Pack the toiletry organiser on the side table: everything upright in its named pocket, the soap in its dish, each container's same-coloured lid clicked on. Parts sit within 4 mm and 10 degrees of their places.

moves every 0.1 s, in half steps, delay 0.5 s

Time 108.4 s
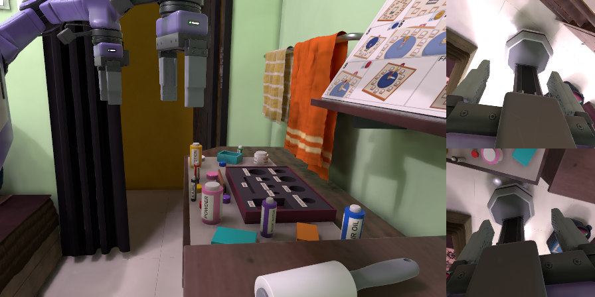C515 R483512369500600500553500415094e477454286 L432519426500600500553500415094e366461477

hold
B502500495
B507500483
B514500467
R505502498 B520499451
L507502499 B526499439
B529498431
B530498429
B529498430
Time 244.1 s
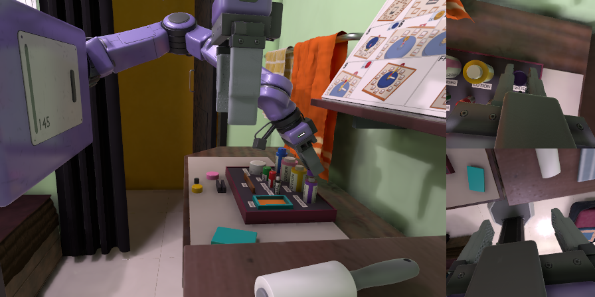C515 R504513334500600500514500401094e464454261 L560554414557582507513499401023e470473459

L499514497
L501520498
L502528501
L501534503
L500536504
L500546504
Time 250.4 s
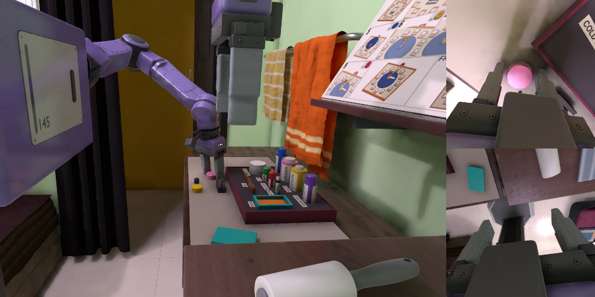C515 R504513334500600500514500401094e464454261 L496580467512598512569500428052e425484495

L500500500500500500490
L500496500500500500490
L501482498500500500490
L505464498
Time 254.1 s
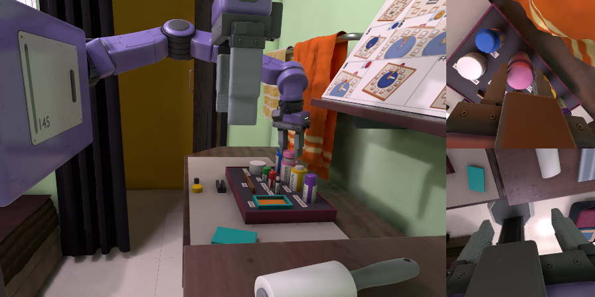C515 R504513334500600500514500401094e464454261 L553555451512598512569500428040e468477464

L498546504
L500542504
L501528503
L499512502
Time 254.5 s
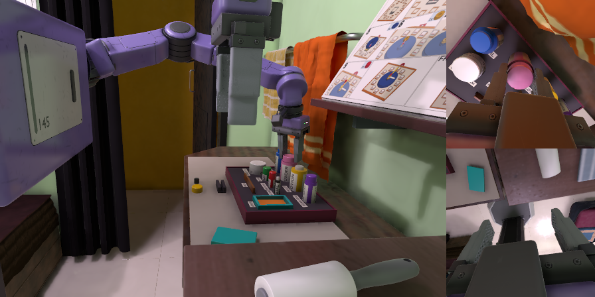C515 R504512334500600500514500401094e464454261 L553558451513598512569500428040e469478464

L500502500
L500492500
hold
hold
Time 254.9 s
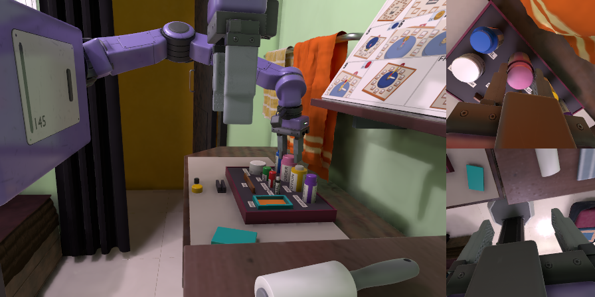C515 R503512334501600500514500401094e464454260 L553559451514598513569500428040e469479464

L498494499
hold
L500498500
hold
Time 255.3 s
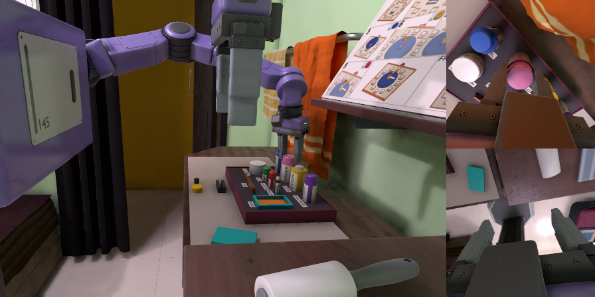C515 R504513334500600500514500401094e464454261 L553558451513598512569500428040e469478464

L500500500
L500504500
L500506500500500500510
L500506500500500500508
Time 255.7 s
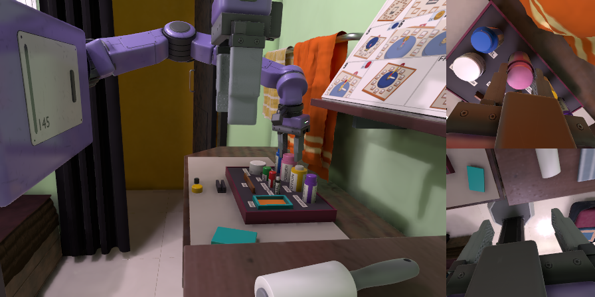C515 R504512334500600500514500401094e464454261 L553558451512598512569500428040e469478464

hold
hold
L498490499
L498474499
L489462500497498501500
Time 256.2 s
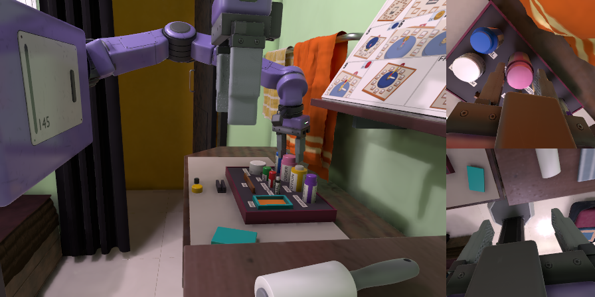C515 R504512334500600500514500401094e464454261 L553558451512598512569500428049e469478464

L471458500497494503500
L442466503493490506495
L409482503491484509500
L384498505488480512490
L369512503485478513500
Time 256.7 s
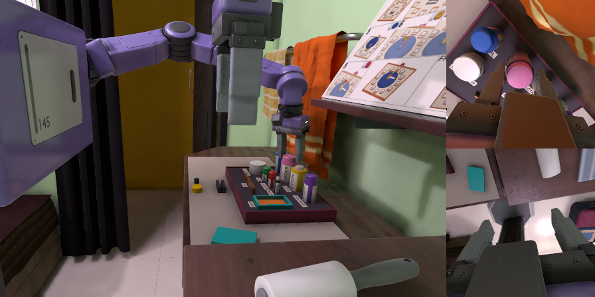C515 R504513334500600500514500401094e464454261 L553557451512598512569500428048e469478464

L365520504485476513492
L363524503484476512500
L363530503484476512500
L365532504484478512500
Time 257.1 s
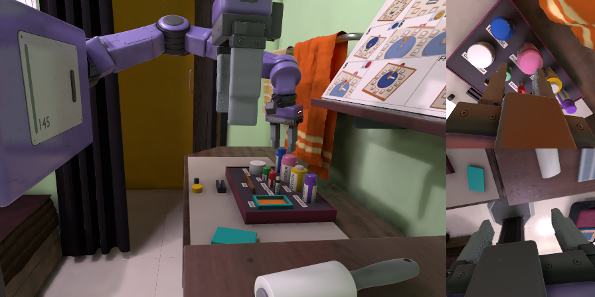C515 R504513334500600500514500401094e464454261 L545551451510599510573500431043e463473469

L368538503484478512500
L368542501484478512500
L376552500484478511500
L389564499485480509500
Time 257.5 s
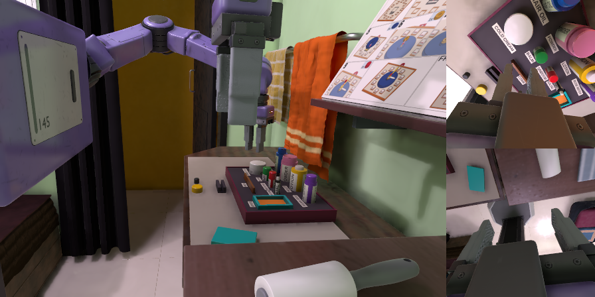C515 R504513334500600500514500401094e464454261 L523553452502600502581499442026e448472482

L415568499488486508500
L446564498491492505500
L474548499
L490528498499498502500
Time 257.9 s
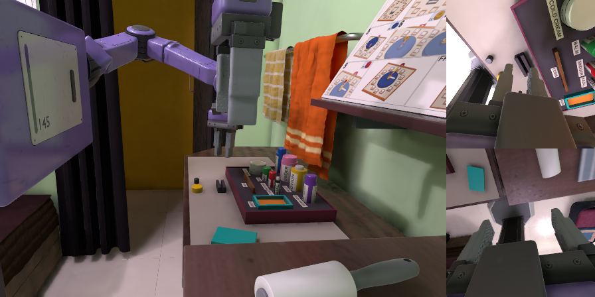C515 R504513334500600500514500401094e464454260 L501559452497600492588499453026e431478492

L498510499
hold
hold
L499508502
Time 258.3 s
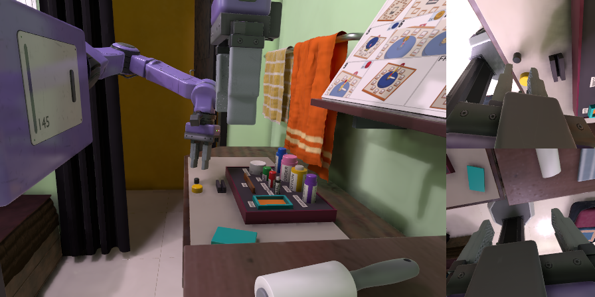C515 R504512334500600500514500401094e464454260 L485570452494599484592499462026e417491498

L499518502
L500528500
L500530500
L500526500
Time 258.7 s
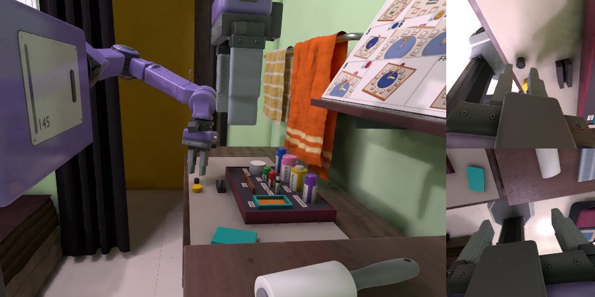C515 R504513334500600500514500401094e464454261 L484573452493598484593500462026e417492498

L500518500
L500510500
hold
hold
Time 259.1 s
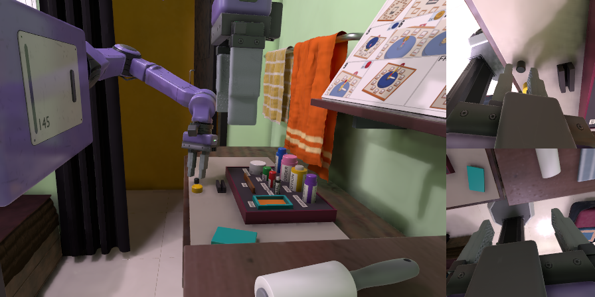C515 R504512334500600500514500401094e464454261 L484577452493598484593500462026e418491498

L500500500500502500474
hold
hold
hold
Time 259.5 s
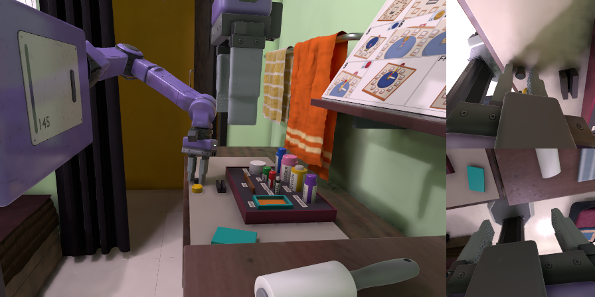C515 R504513334500600500514500401094e464454261 L483580452493598484593500462026e420491498

L500498500
L503484499500498500500
L509466495
L532448481500492500500
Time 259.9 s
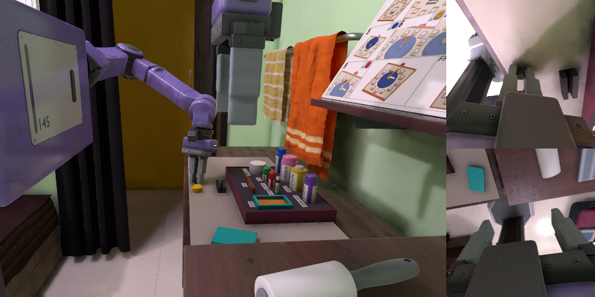C515 R504513334500600500514500401094e464454261 L484580452493598484592500462015e420491498

L558438469500488500500
L584438454500482500500
L600442446500478500500
L607448440500476500500
L613454438501476498500
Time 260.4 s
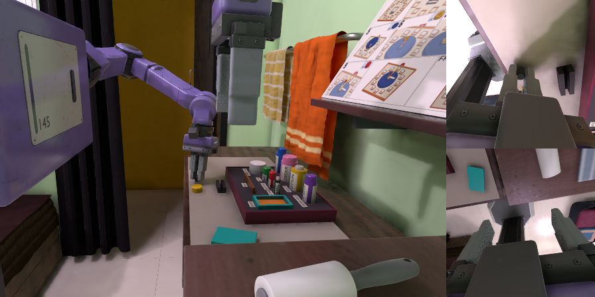C515 R504513334500600500514500401094e464454261 L484576452493598484593500463015e420491498

L613458437499476497500
L614462435499476497500
L616466436498474499500
L615472437498474499500
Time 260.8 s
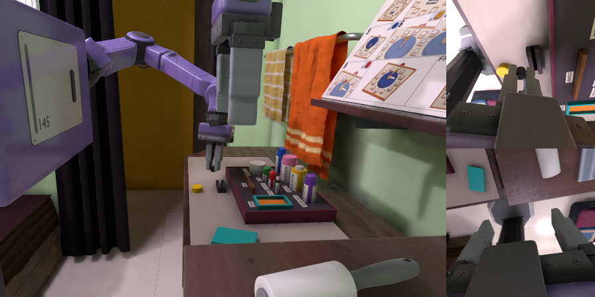C515 R504513334500600500514500401094e464454261 L498566445494599484596501473015e432482493

L607482442499476497500
L594496450499480497500
L568514465501486498500
L541526481501490498500
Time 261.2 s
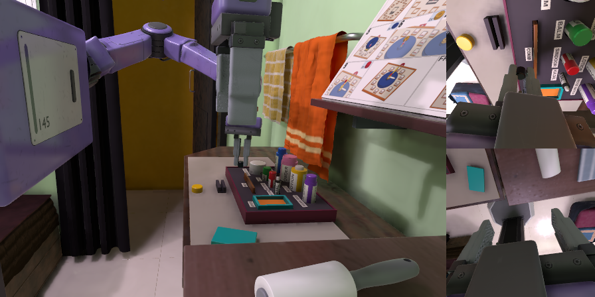C515 R504512334500600500514500401094e464454261 L518559434497599483599501486015e449476483

L518522493
hold
hold
hold
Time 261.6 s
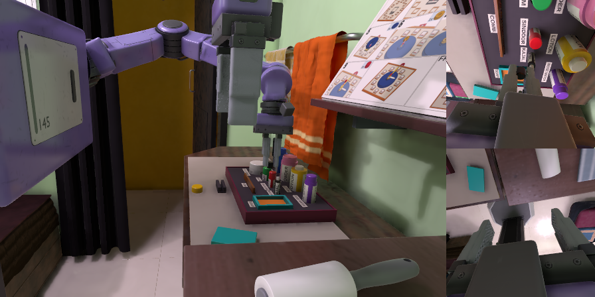C515 R504513334500600500514500401094e464454261 L535556424499598483600501500015e463476471

hold
L502506501
L502510501
L500516500
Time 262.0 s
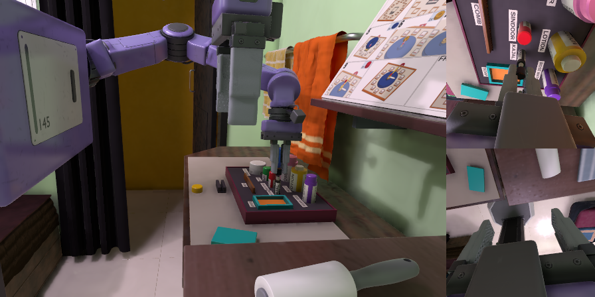C515 R504513334500600500514500401094e464454261 L539560422501598483600500503015e467478467

L500520500
L500526500
L499532502
L499532502
L498540505
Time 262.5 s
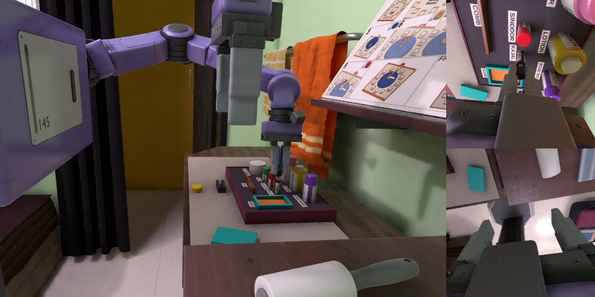C515 R504513334500600500514500401094e464454261 L539560422501599483600500503015e468479467

L499542506
hold
L500528504
L499512502
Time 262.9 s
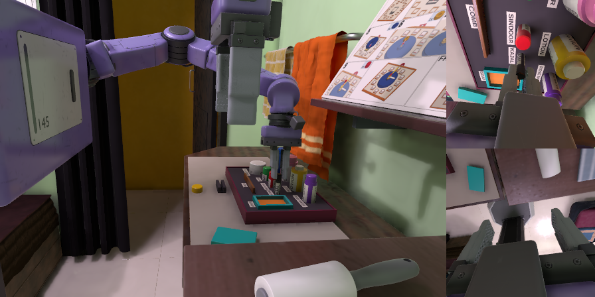C515 R504512334500600500514500401094e464454261 L539563422501598483600499503015e468480466

L500502500
L500494500
hold
L500494500
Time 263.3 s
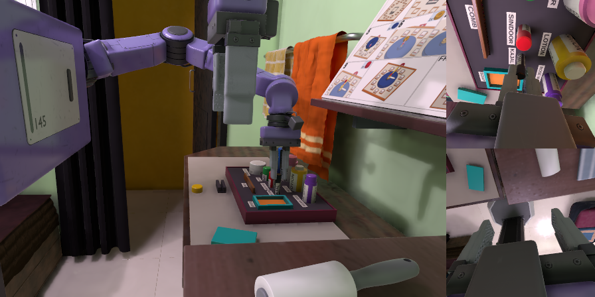C515 R503512334501600500514500401094e464454260 L539564422502598482600499503015e468481467

hold
hold
hold
hold
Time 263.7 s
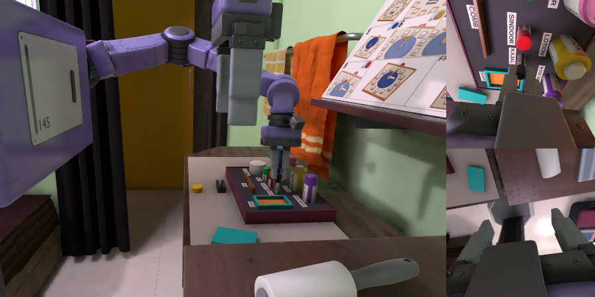C515 R504513334500600500514500401094e464454261 L539563422500598483600500503015e468481467

L500502500
L500506500500500500510
L500506500500500500508
hold
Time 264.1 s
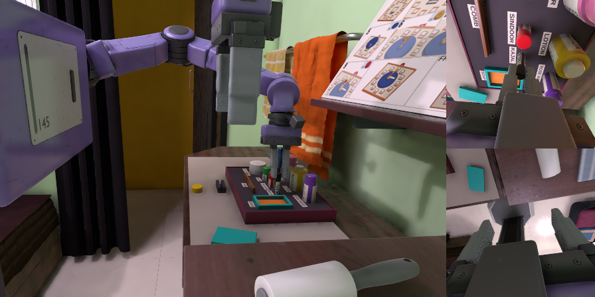C515 R504512334500600500514500401094e464454261 L539563422501599483600500503015e468480467

hold
L500498500
L498484499
L496468500
L485458504498498499500
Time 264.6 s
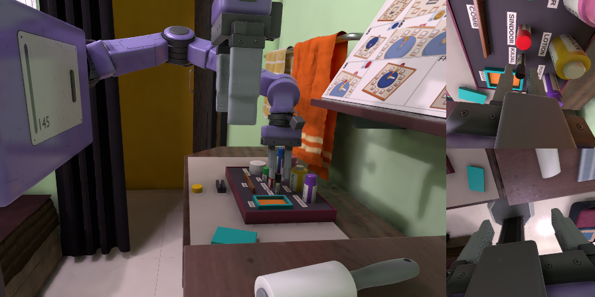C515 R504512334500600500514500401094e464454261 L539563422501599483600500503023e468480467

L467460510496496500506
L437472518494494499500
L411488524491490500511
L390504530491488500500
L381514531489486500500e401504581
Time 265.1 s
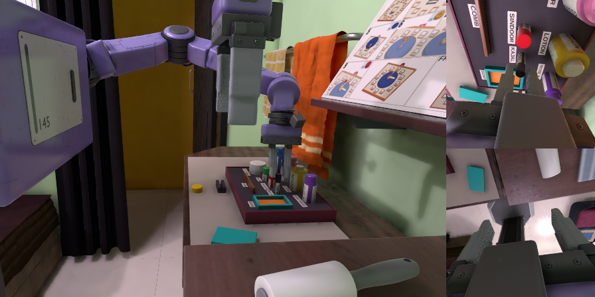C515 R504513334500600500514500401094e464454261 L539561422501599483600500503023e468479467

L379522532489486500500e393514577
L377528531487486501500
L380534530488488501500
L381540531488488501503
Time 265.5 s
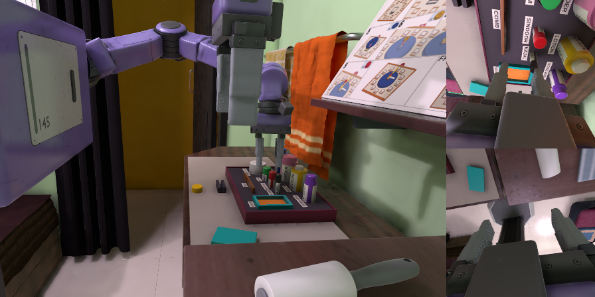C515 R504513334500600500514500401094e464454261 L531556425502598480600499506040e460476475

L389548528489488500500
L403554522491490500500
L430554515494492499500
L457548507
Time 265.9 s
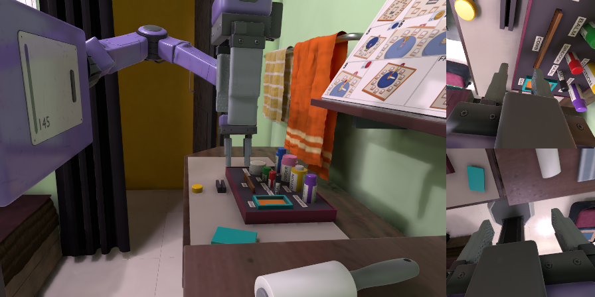C515 R504512334500600500514500401094e464454261 L510559430505596474599499515040e442478488

L481532503
L493518501
hold
hold
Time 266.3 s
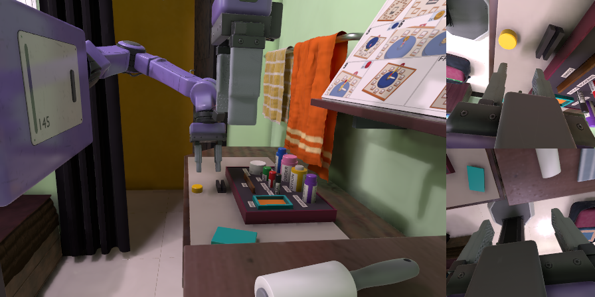C515 R504513334500600500514500401094e464454260 L493565435507595469598500521043e421490497

hold
hold
L500508500
L499516502
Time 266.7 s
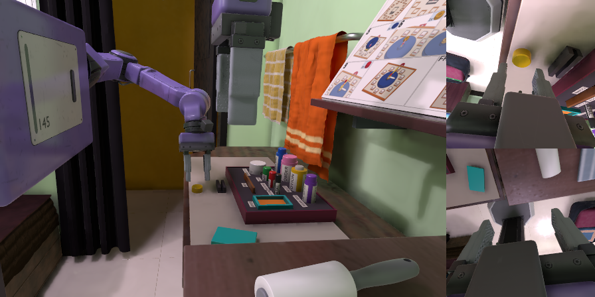C515 R504513334500600500514500401094e464454261 L486573436508594467597500523043e415496498

L499526502
L499528502
L500524500
L500518500
L500510500
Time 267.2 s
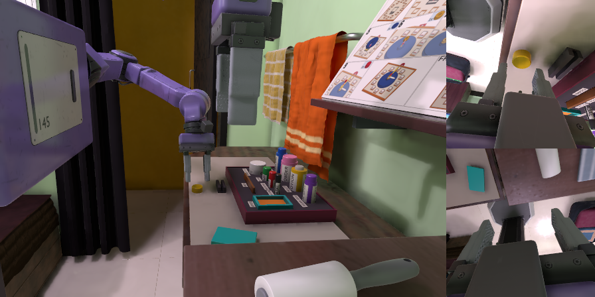C515 R504512334500600500514500401094e464454261 L486573436508594467597500523043e415496498

hold
hold
L500500500498500499460
L500500500498500499460
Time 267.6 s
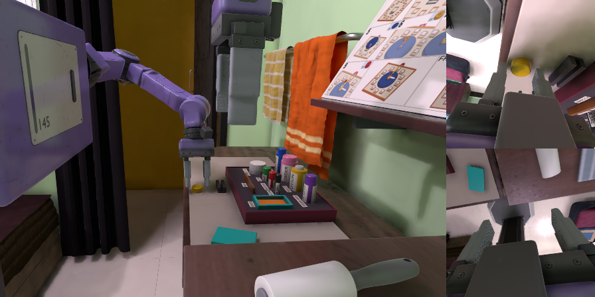C515 R504513334500600500514500401094e464454261 L486578436508594467597500523043e417495498

L500500500500500500469
hold
L500498500
L503484499500498500500
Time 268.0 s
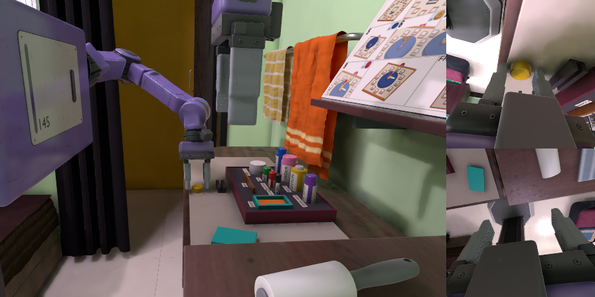C515 R504513334500600500514500401094e464454261 L486579436508594467597500523043e417495498

L512468499500494500500
L534450498500484500500
L562438494500474500500
L585438492500466500500
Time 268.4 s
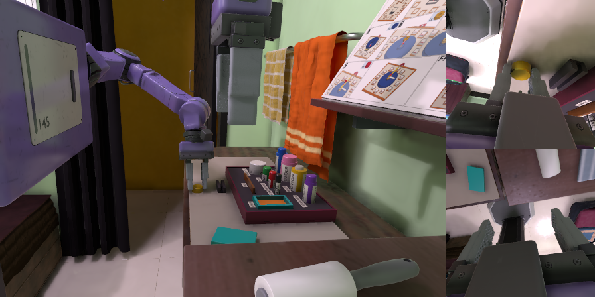C515 R504512334500600500514500401094e464454261 L486579436508594467597500523030e417495498

L598442491500460500500
L604450492498456499500
L606454492498454499500
L606458492499456497500
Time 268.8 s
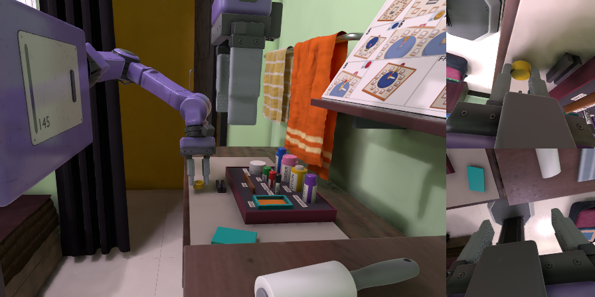C515 R504513334500600500514500401094e464454261 L487576436509594467597500526030e417494498

L604460492501456498500
L604464492501456498500
L604466492500454500500
L606468492501454498500
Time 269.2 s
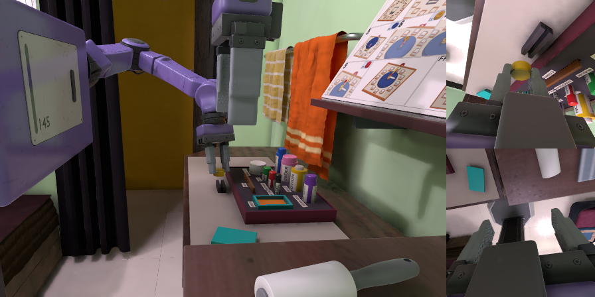C515 R504513334500600500514500401094e464454261 L503565435516594470588501547030e428485495

L605468494501454498500
L604470493501456498500
L601476494501456498500
L594486496501460498500
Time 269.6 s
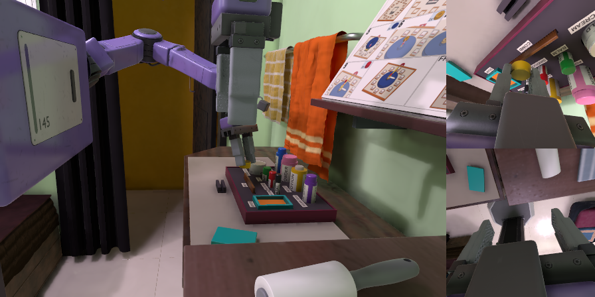C515 R504512334500600500514500401094e464454261 L519558434522594474575500566030e441479489

L584498498501464498500
L562512499501474498500
L539524500501482498500
L517522501
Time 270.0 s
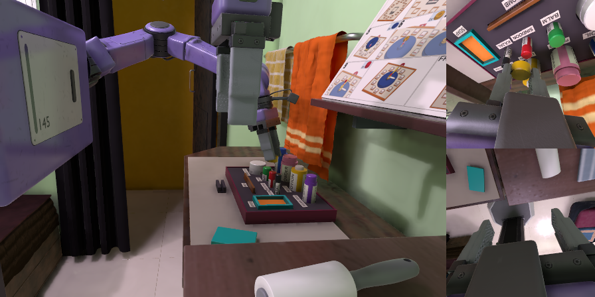C515 R504513334500600500514500401094e464454261 L537553433528594481554500584030e453475480

hold
hold
hold
L497506501
